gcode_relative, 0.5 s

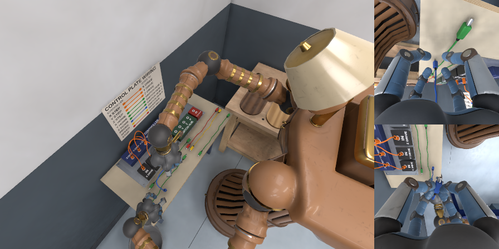R 470 294 383, -1 0 -100, -64 77 0, 13, tips 0 -16 176, 12 10 174, 1 17 175, -13 -8 174. L 492 435 66, 7 -54 -84, 60 70 -40, 44, tips 0 31 179, 32 0 179, 0 -32 179, -31 0 179. Base. Camera 230 510 1221, 28 -46 -84, -86 -50 -1

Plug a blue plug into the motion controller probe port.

T1 G91 G1 X0.0 Y0.0 Z0.0 A0.0 B0.0 C0.0 S0.0
T1 M100 (thumb) 0.0 -1.0 0.1
T1 M100 (middle) 0.0 1.0 0.1
T2 G91 G1 X5.3 Y-66.3 Z-21.1 A-2.9 B0.9 C-1.1 S44.1
